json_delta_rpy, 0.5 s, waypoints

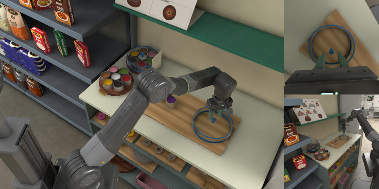R 608 393 104, 0 0 -100, -91 -40 1, 40. Base. Camera 361 -458 1200, -8 65 -75, 99 12 0

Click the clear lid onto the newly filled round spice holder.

{"arm": {"position": {"x": 1.9, "y": 0.4, "z": -4.1}, "rotation": {"roll": 0.5, "pitch": 0.0, "yaw": 0.0}}, "base": {"forward": -0.1, "left": 0.0, "turn_left": 0.0}}
